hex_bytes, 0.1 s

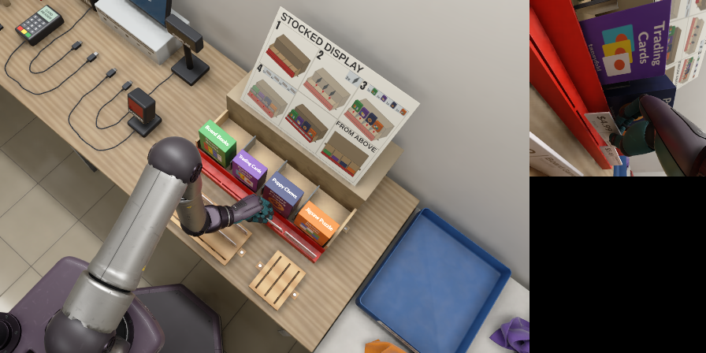R 84 1238 332, 67 71 -24, 58 -29 76, 0, tips 15 39 124, 24 52 125, 6 54 125, -10 43 56, -22 42 51. Base. Camera 1322, 6 94 35, 100 -7 0

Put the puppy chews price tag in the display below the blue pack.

8157FB8168027F3821FFF800800800800800800800800800800800800800800800800800800
